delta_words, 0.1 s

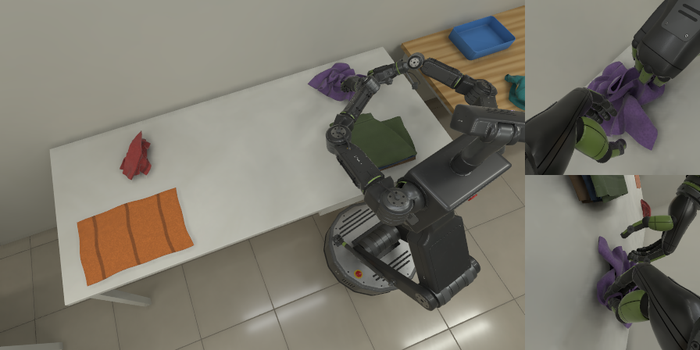R 507 1230 1077, -28 85 45, -89 -4 -46, 0, tips 14 51 119, 22 55 125, 4 58 127, -13 49 122, -27 52 109. L 400 1207 992, 0 100 5, 24 5 -97, 41, tips 15 -19 124, 21 -75 125, 4 -75 125, -13 -76 122, -28 -78 110. Base. Camera 2066, -2 90 43, 100 2 0

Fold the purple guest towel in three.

R left 1 tipnear 3 tipright 1t507526484i498477489m500485492r500500500l500500500 L right 16 down 4 near 2 ccw 6 tipright 1 close 1t500500500i500499500m500500500r500500500l500500500 B500500500
